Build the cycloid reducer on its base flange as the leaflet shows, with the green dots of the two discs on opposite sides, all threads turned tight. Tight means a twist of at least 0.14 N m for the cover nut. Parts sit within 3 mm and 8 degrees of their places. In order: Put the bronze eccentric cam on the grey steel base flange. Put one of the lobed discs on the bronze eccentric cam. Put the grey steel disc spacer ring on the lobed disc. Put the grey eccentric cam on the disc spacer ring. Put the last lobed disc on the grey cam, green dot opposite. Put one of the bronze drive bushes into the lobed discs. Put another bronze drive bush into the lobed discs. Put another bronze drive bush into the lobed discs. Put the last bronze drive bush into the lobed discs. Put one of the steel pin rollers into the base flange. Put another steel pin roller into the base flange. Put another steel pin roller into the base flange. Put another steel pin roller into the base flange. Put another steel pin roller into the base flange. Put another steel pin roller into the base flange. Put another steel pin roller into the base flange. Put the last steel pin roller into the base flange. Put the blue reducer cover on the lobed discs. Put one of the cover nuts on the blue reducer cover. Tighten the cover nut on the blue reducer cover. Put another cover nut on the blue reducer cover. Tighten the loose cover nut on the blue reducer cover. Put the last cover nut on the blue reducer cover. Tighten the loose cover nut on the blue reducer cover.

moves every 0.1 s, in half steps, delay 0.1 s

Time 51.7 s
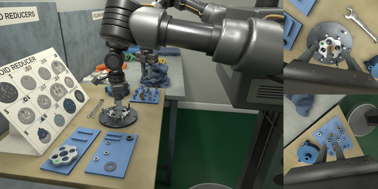C525 R507590491500600500586500449025e537490535 L475603431500600500476500597093e489511376

L450486414500504498468
L467492388500506500500
L491498375500506500500
L507502374500506500500e495486378
L518506378500506500500e504488379
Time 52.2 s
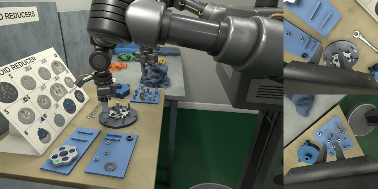C525 R507590491500600500586500449025e537490535 L465599409500600500480500598050e486507356

L524510379500506500500e510492381
L526514380500506498500
L528516380500506498500
L533522381
L532526387500504500500
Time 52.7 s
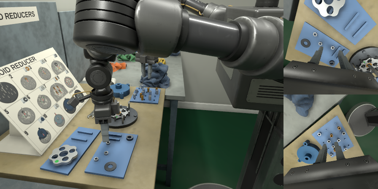C525 R507590491500600500586500449025e537490535 L471601378500600500485500599050e489506326

L526528407500504500500
L518528431
L509518465
L501508487
L500500500
